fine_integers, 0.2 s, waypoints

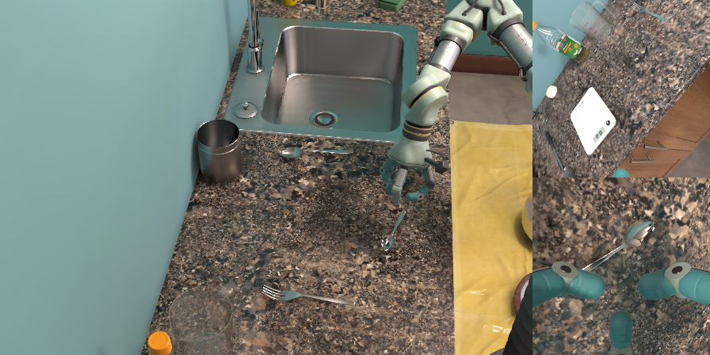R 281 -434 997, 37 20 -91, 81 -55 21, 29, tips 0 -22 133, 20 11 132, -20 11 132. L 394 71 1251, 46 -74 -50, -89 -40 -23, 142, tips 0 82 147, 71 -41 147, -71 -41 147. Camera 1139 314 2196, -39 -58 -71, -81 59 -3
28080,-43441,99737,26720,14852,6783,2887,0,-2219,13258,1956,1123,13239,-1958,1122,13241,39448,7082,125136,19531,-14630,13202,14210,0,8201,14657,7110,-4105,14652,-7109,-4105,14652

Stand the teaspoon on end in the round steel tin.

26701,-43717,95767,26741,14845,6904,2849,0,-2205,13256,1995,1188,13260,-1991,1189,13260,39456,7075,125130,19530,-14630,13203,14210,0,8201,14657,7110,-4105,14652,-7109,-4105,14652
